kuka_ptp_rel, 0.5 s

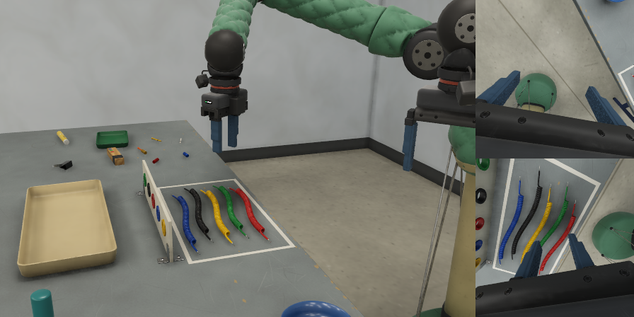R joints -4 110 -6 119 102 -72 121, 572 -574 139, 0 -1 -100, -100 7 0, 45. L joints 88 20 -76 104 -89 103 -96, 690 -87 211, 0 0 -100, 0 -100 0, 110. Torso joints 575. Camera 1439 7 459, -80 -50 -32, -53 85 1

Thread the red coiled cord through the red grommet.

R: PTP_REL {A1 -3.01, A2 1.13, A3 -0.72, A4 2.76, A5 -1.72, A6 3.98, A7 22.27}
R: GRIP(35.2)
